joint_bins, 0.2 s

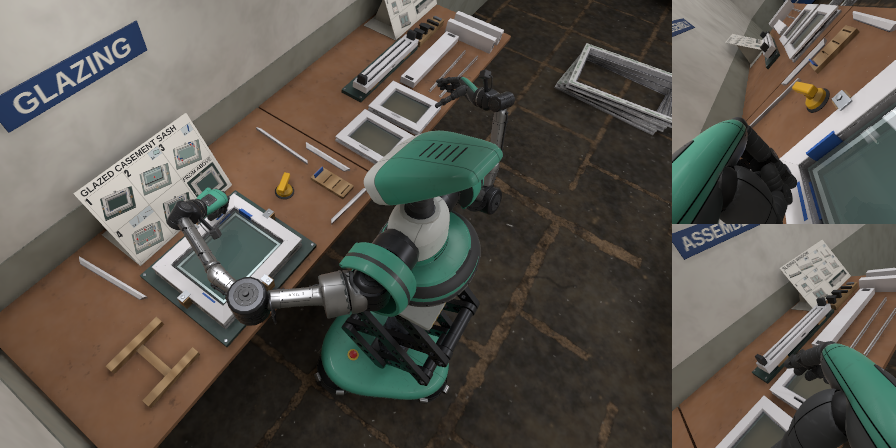R joints -16 29 99 135 81 -91 61, 253 -527 303, 78 35 -52, 41 -91 0, 96, tips 15 -12 123, 21 106 124, 4 106 125, -13 107 122, -28 104 102. L joints 94 47 -85 67 134 -67 -84, 614 188 116, 17 -23 -96, 1 97 -23, 0, tips 21 -44 81, 17 -48 124, 6 -44 74, -10 -41 66, -22 -39 60. Torso joints 201. Base. Camera -78 657 1263, 27 -47 -84, -82 -57 5

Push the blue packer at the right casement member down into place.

128 128 128 128 128 128 128 255 128 128 128 128 128 128 128 128 128 128 128 128 128 128 128 131 117 120 122 139 115 140 0 128 128 128 128 128 128 128 128 128 128 128 128 128 128 128 128 128 128 128
